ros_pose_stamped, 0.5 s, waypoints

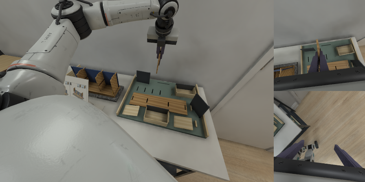R 330 -381 1121, 0 0 -100, -42 -91 0, 128. L 617 331 1105, 42 22 -88, 46 -89 0, 5. Base. Head 43 45. Camera 130 55 1363, 52 48 -71, 68 -73 0
right_pose: {position: {x: 0.3297, y: -0.3806, z: 1.1205}, orientation: {x: -0.976, y: 0.217, z: 0.001, w: 0.001}}
right_gripper: {position: 0.1280}
left_pose: {position: {x: 0.6167, y: 0.3312, z: 1.1047}, orientation: {x: -0.941, y: -0.231, z: -0.239, w: 0.058}}
left_gripper: {position: 0.0054}
base: {forward: 0.0000, left: 0.0000, turn_left: 0.000}
head: {pan: 0.751, tilt: 0.784}

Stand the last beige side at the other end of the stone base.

right_pose: {position: {x: 0.3297, y: -0.3802, z: 1.1208}, orientation: {x: -0.976, y: 0.217, z: 0.000, w: 0.000}}
left_pose: {position: {x: 0.5034, y: 0.4875, z: 1.1055}, orientation: {x: -0.942, y: -0.234, z: -0.234, w: 0.060}}
left_gripper: {position: 0.0004}
head: {pan: 0.749, tilt: 0.784}
